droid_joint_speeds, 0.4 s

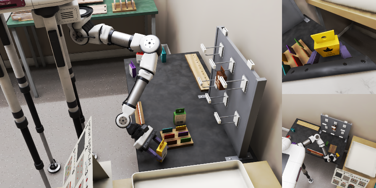R joints 33 89 129 104 -19 -77 54, 471 -551 770, 63 -57 -53, -68 -74 0, 56. Torso joints 655. Base. Camera 211 -1351 1769, 17 76 -62, 97 -26 -5

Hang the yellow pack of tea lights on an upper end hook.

[-0.13, 0.17, -0.26, -0.01, -0.34, -0.25, 0.05, 0.53, 0.000, 0.000, 0.000, 0.000]
